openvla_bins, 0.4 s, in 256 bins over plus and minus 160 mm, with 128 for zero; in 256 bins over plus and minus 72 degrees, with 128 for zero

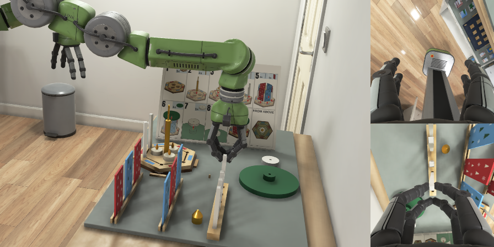R 104 79 1146, -6 93 37, -98 -12 14, 4, tips 18 -11 146, 18 10 146, -18 6 145, -18 -5 146. L -413 -189 1565, -7 93 37, 65 32 -68, 126, tips 18 74 147, 18 -74 147, -18 -74 147, -18 74 147. Base. Camera 657, 7 -93 -37

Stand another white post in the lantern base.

117 85 156 128 128 128 0 128 128 128 128 128 128 128 128 128 128 129 128 128 128 128 128 128 128 255 128 128 128 128 128 128 128 128 128 128 128 128 128 128 128
